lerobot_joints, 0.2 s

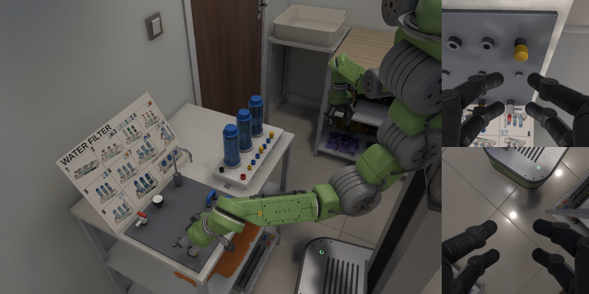R joints 63 -37 70 46 139 116 44, 188 -425 -4, -15 21 -97, 83 56 0, 38, tips 18 -27 147, 18 27 146, -18 27 147, -18 -27 147. L joints 32 -11 35 75 50 -87 -109, 540 370 85, 56 -11 -82, 19 98 -1, 25, tips 19 20 147, 18 -20 147, -18 -20 147, -18 20 147. Torso joints 820. Base. Camera 225 837 912, 29 -69 -66, -94 -34 -5
{"right_j1.pos": 62.8, "right_j2.pos": -36.5, "right_j3.pos": 70.1, "right_j4.pos": 45.9, "right_j5.pos": 139.3, "right_j6.pos": 115.9, "right_j7.pos": 44.3, "right_grip.pos": 30, "right_thumb_x.pos": 18.3, "right_thumb_y.pos": -26.7, "right_thumb_z.pos": 146.8, "right_index_x.pos": 18.4, "right_index_y.pos": 26.9, "right_index_z.pos": 146.3, "right_middle_x.pos": -18.4, "right_middle_y.pos": 26.9, "right_middle_z.pos": 146.7, "right_ring_x.pos": -18.4, "right_ring_y.pos": -26.7, "right_ring_z.pos": 147.1, "left_j1.pos": 32.3, "left_j2.pos": -11.1, "left_j3.pos": 34.9, "left_j4.pos": 75.0, "left_j5.pos": 50.0, "left_j6.pos": -87.4, "left_j7.pos": -108.9, "left_grip.pos": 19, "left_thumb_x.pos": 18.8, "left_thumb_y.pos": 20.1, "left_thumb_z.pos": 146.8, "left_index_x.pos": 18.4, "left_index_y.pos": -20.5, "left_index_z.pos": 146.9, "left_middle_x.pos": -18.4, "left_middle_y.pos": -19.5, "left_middle_z.pos": 146.5, "left_ring_x.pos": -18.4, "left_ring_y.pos": 19.6, "left_ring_z.pos": 146.7, "t1.pos": 819.6, "forward.pos": 0.0, "left.pos": 0.0, "turn_left.pos": 0.0}

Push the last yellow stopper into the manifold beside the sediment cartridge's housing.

{"right_j1.pos": 62.9, "right_j2.pos": -36.5, "right_j3.pos": 70.1, "right_j4.pos": 45.9, "right_j5.pos": 139.3, "right_j6.pos": 115.9, "right_j7.pos": 44.3, "right_grip.pos": 30, "right_thumb_x.pos": 18.2, "right_thumb_y.pos": -26.7, "right_thumb_z.pos": 146.9, "right_index_x.pos": 18.4, "right_index_y.pos": 27.1, "right_index_z.pos": 146.7, "right_middle_x.pos": -18.4, "right_middle_y.pos": 26.8, "right_middle_z.pos": 146.8, "right_ring_x.pos": -18.4, "right_ring_y.pos": -26.6, "right_ring_z.pos": 147.2, "left_j1.pos": 32.7, "left_j2.pos": -10.0, "left_j3.pos": 33.9, "left_j4.pos": 73.9, "left_j5.pos": 49.4, "left_j6.pos": -86.1, "left_j7.pos": -110.2, "left_grip.pos": 19, "left_thumb_x.pos": 18.8, "left_thumb_y.pos": 20.1, "left_thumb_z.pos": 146.8, "left_index_x.pos": 18.4, "left_index_y.pos": -20.4, "left_index_z.pos": 147.2, "left_middle_x.pos": -18.4, "left_middle_y.pos": -19.6, "left_middle_z.pos": 146.6, "left_ring_x.pos": -18.4, "left_ring_y.pos": 19.2, "left_ring_z.pos": 146.2, "t1.pos": 819.6, "forward.pos": 0.1, "left.pos": 0.0, "turn_left.pos": 0.0}
